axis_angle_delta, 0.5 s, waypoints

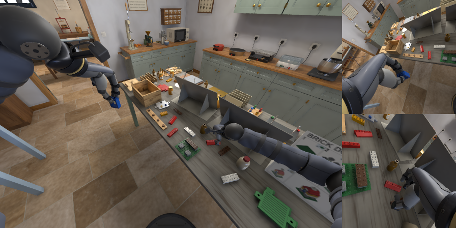R 539 -265 129, -1 -1 -100, 99 -11 0, 27, tips 16 17 106, 16 76 108, 6 43 74, -10 40 66, -21 39 60. L 463 203 481, 1 0 -100, -99 14 -1, 10, tips 15 -33 124, 24 -58 126, 7 -60 126, -10 -43 56, -22 -42 51. Base. Head 0 43. Camera 133 0 709, 73 0 -68, 0 -100 0

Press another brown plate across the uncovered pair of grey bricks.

right position: -1.8 -8.6 -5.9; rotation: 0.03 0.01 1.00 31.3; gripper: 2.7; thumb: -0.1 0.0 0.0; index: 0.0 0.0 0.0; middle: 0.0 0.0 -0.1; ring: 0.0 0.0 0.0; little: 0.0 0.0 0.0
left position: 0.0 0.0 0.0; rotation: 0.32 0.72 0.62 0.2; gripper: 0.0; thumb: 0.3 -2.0 -0.7; index: -0.2 1.3 -0.5; middle: -0.1 0.9 -0.4; ring: 0.0 0.0 0.0; little: 0.0 0.0 0.0
base: 0.0 0.0 0.0
head: 0.1 0.0
